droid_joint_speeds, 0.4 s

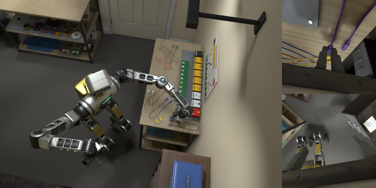R joints -7 126 31 108 -50 96 -148, 340 -318 335, 0 0 -100, 0 -100 0, 110. L joints 83 37 -99 48 -68 98 39, 493 309 39, -41 -23 -89, 49 -87 0, 11. Torso joints 327. Base. Camera 718 -395 1634, -30 39 -87, 76 65 3

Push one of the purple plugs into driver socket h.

[-0.01, 0.01, 0.00, -0.01, 0.01, 0.00, -0.01, 0.00, 0.58, 0.85, -0.19, 1.38, -0.55, -0.46, 0.43, 1.00, -0.003, 0.000, 0.000, 0.000]
